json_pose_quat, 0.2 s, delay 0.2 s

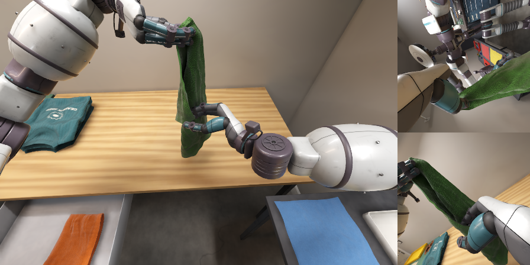R 529 26 1137, 19 95 -25, 98 -19 1, 24, tips 21 36 153, 30 80 155, 6 80 154. L 586 30 1358, 4 -97 -22, 100 4 0, 0, tips 22 -48 154, 31 -63 155, 11 -63 156. Base. Head 0 49. Camera 160 0 1497, 66 0 -75, 0 -100 0
{"right": {"position": [0.529, 0.026, 1.137], "rotation": [0.387, -0.609, -0.503, -0.475], "gripper": 0.024, "thumb": [0.021, 0.036, 0.153], "index": [0.030, 0.080, 0.155], "middle": [0.006, 0.080, 0.154]}, "left": {"position": [0.586, 0.030, 1.358], "rotation": [0.450, 0.544, 0.562, -0.431], "gripper": 0.000, "thumb": [0.022, -0.048, 0.154], "index": [0.031, -0.063, 0.155], "middle": [0.011, -0.063, 0.156]}, "base": [0.000, 0.000, 0.000], "head": [0.000, 0.851]}

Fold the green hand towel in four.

{"right": {"position": [0.531, 0.029, 1.138], "gripper": 0.012, "thumb": [0.021, 0.042, 0.153], "index": [0.030, 0.072, 0.155], "middle": [0.006, 0.073, 0.154]}, "left": {"position": [0.586, 0.030, 1.359], "rotation": [0.449, 0.544, 0.562, -0.431], "thumb": [0.026, -0.087, 0.135], "index": [0.028, -0.039, 0.142], "middle": [0.007, -0.048, 0.147]}}
